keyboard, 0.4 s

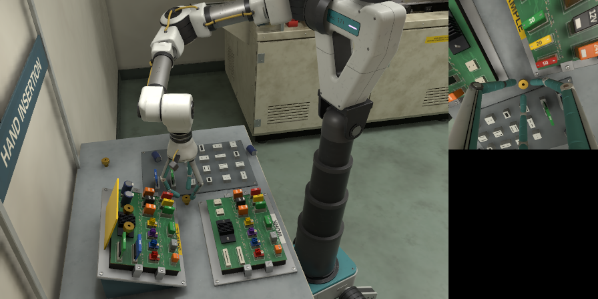R -120 852 890, 0 100 0, -76 0 65, 37, tips 0 -24 199, 21 13 199, -22 13 200. Base. Camera 892, 0 61 79, 100 1 0

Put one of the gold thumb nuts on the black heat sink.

> f13 w1 x1
